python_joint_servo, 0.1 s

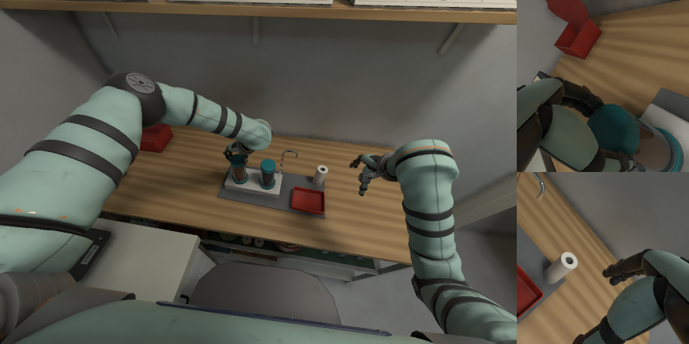R joints 21 29 -2 133 79 -140 80, 414 -253 253, 0 0 -100, 100 0 0, 81, tips 13 -10 103, 18 89 104, 3 90 105. L joints 98 27 -113 80 110 -97 172, 524 132 166, 0 0 -100, -38 -92 0, 49, tips 14 -9 105, 19 -71 105, 3 -71 105. Torso joints 343. Base. Head 6 50. Camera 90 4 667, 61 7 -79, 10 -99 -1
right.servo_j([0.363, 0.501, -0.042, 2.319, 1.376, -2.451, 1.405])
right.gripper.move(0.081)
right.move_thumb(0.013, -0.010, 0.103)
right.move_index(0.018, 0.089, 0.104)
right.move_middle(0.003, 0.090, 0.105)
left.servo_j([1.703, 0.470, -1.978, 1.395, 1.919, -1.693, 3.009])
left.gripper.move(0.049)
left.move_thumb(0.014, -0.009, 0.105)
left.move_index(0.019, -0.071, 0.105)
left.move_middle(0.003, -0.071, 0.105)
torso.move(0.343)
base.move(0.000, 0.000, 0.000)
head.move(0.104, 0.873)

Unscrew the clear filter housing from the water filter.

right.servo_j([0.363, 0.501, -0.040, 2.321, 1.379, -2.452, 1.406])
left.servo_j([1.791, 0.372, -2.140, 1.301, 2.132, -1.613, 3.034])
left.gripper.move(0.034)
left.move_thumb(0.016, -0.044, 0.095)
left.move_index(0.017, -0.047, 0.101)
left.move_middle(0.004, -0.058, 0.103)
